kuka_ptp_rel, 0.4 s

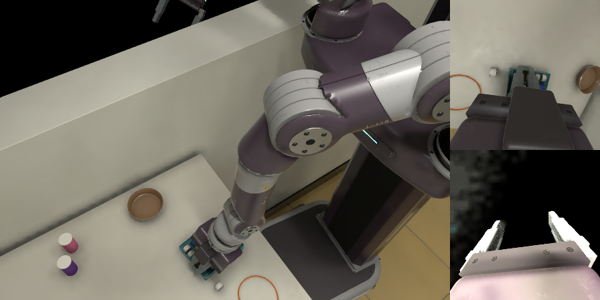R joints 76 58 5 96 64 49 1, 305 -543 213, 64 23 -73, 62 -71 32, 94. L joints -20 62 35 77 11 -19 26, 486 56 37, 41 -8 -91, 26 -94 20, 11. Torso joints 863. Camera 563 338 856, -26 -54 -80, -90 43 1

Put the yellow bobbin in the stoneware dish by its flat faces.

L: PTP_REL {A1 0.01, A2 -2.30, A3 0.32, A4 1.78, A5 0.12, A6 0.18, A7 -0.14}
L: GRIP(8.2)
